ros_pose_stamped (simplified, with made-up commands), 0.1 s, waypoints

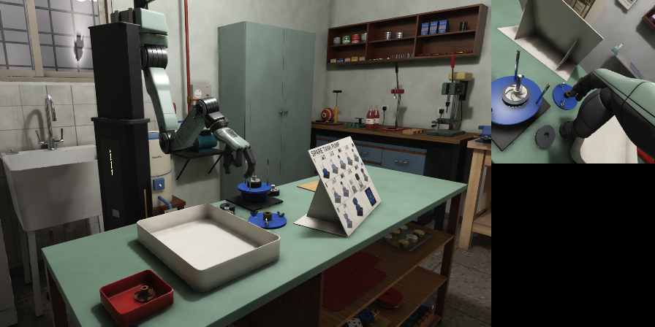R -47 -564 162, 1 1 -100, 0 -100 -1, 70, tips 20 12 149, 31 100 150, 8 101 150, -13 49 79. Base. Camera -1015 -1227 457, 82 53 -22, 55 -84 0
pose: {position: {x: -0.0467, y: -0.5638, z: 0.1621}, orientation: {x: -1.000, y: 0.002, z: -0.004, w: 0.003}}
gripper: {position: 0.0697}
thumb: {thumb_x: 0.0198, thumb_y: 0.0116, thumb_z: 0.1491}
index: {index_x: 0.0311, index_y: 0.1000, index_z: 0.1503}
middle: {middle_x: 0.0085, middle_y: 0.1008, middle_z: 0.1502}
ring: {ring_x: -0.0133, ring_y: 0.0488, ring_z: 0.0792}
base: {forward: 0.0000, left: 0.0000, turn_left: 0.000}

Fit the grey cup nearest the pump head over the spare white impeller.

pose: {position: {x: -0.1097, y: -0.5685, z: 0.0962}, orientation: {x: -1.000, y: 0.028, z: -0.001, w: -0.001}}
gripper: {position: 0.0692}
thumb: {thumb_x: 0.0199, thumb_y: 0.0114, thumb_z: 0.1490}
index: {index_x: 0.0311, index_y: 0.0994, index_z: 0.1503}
middle: {middle_x: 0.0084, middle_y: 0.1010, middle_z: 0.1502}
ring: {ring_x: -0.0133, ring_y: 0.0487, ring_z: 0.0786}
base: {forward: 0.0001, left: 0.0000, turn_left: 0.000}
